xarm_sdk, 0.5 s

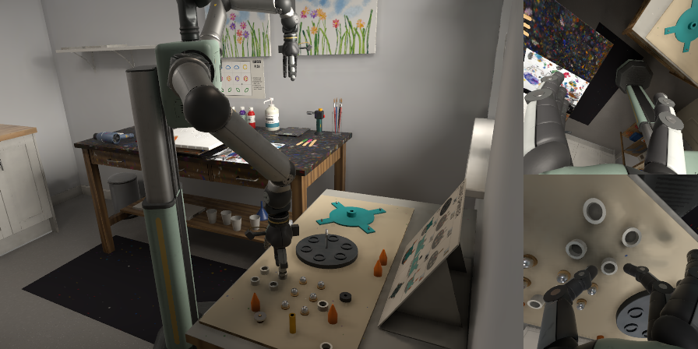R 306 -427 846, -1 4 -100, -14 99 4, 38, tips 0 -29 145, 23 102 129, 0 27 146, -23 102 129. L 425 387 1311, 0 0 -100, 0 -100 0, 126, tips 0 76 145, 23 -74 147, 0 -74 147, -23 -74 147. Base. Camera 267 -1434 1491, 0 94 -33, 100 -2 -5
right.set_servo_cartesian([306.4, -426.7, 845.7, 177.7, -0.1, -172.0])
right.set_gripper_position(255)
right.move_thumb(0.0, -28.8, 144.7)
right.move_index(23.0, 101.9, 129.1)
right.move_middle(0.0, 26.7, 146.3)
right.move_ring(-23.0, 101.9, 129.1)
left.set_servo_cartesian([425.2, 387.2, 1310.8, -179.9, 0.1, 0.0])
left.set_gripper_position(850)
left.move_thumb(0.0, 75.7, 144.9)
left.move_index(23.0, -74.1, 146.5)
left.move_middle(0.0, -74.1, 146.5)
left.move_ring(-23.0, -74.1, 146.5)
base.move(0.0, 0.0, 0.0)

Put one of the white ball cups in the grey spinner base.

right.set_servo_cartesian([312.1, -426.4, 831.1, 177.7, -0.1, -172.1])
right.set_gripper_position(247)
right.move_thumb(0.0, -28.5, 144.6)
right.move_index(23.0, 102.0, 128.8)
right.move_middle(0.0, 26.3, 146.5)
right.move_ring(-23.0, 102.0, 128.8)
left.set_servo_cartesian([425.4, 387.4, 1310.7, -179.8, 0.2, 0.0])
base.move(-0.1, 0.1, 0.0)
